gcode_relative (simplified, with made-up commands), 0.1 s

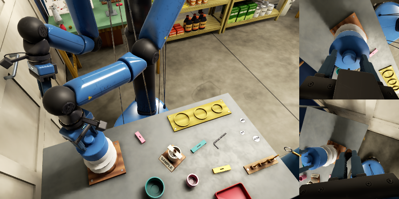R 405 -289 1134, 41 -9 -91, -58 -79 -18, 15. L 534 -124 1057, 0 0 -100, -93 37 0, 58. Base. Camera 779 124 1620, -60 -6 -80, -6 100 -3

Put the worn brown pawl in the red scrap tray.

T1 G91 G1 X1.3 Y11.3 Z0.5 A-0.1 B-0.1 C1.9 S9.5
T2 G91 G1 X-1.0 Y5.6 Z6.3 A-0.2 B-0.5 C1.0 S58.0
